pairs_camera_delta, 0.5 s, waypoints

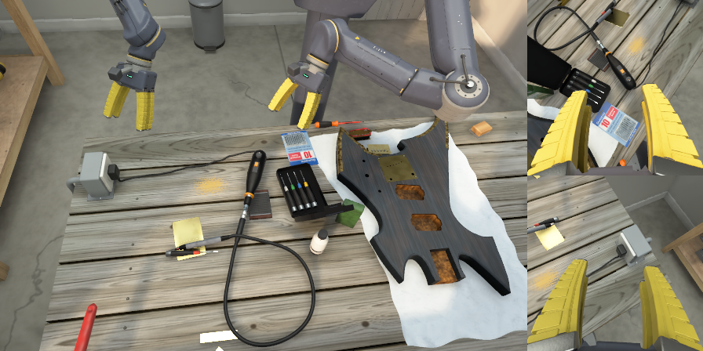R -378 -147 941, -31 90 30, -90 -38 21, 85. L 70 -164 971, -43 82 38, -76 -56 34, 83. Camera 903, 4 -56 -83

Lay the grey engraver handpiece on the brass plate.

done
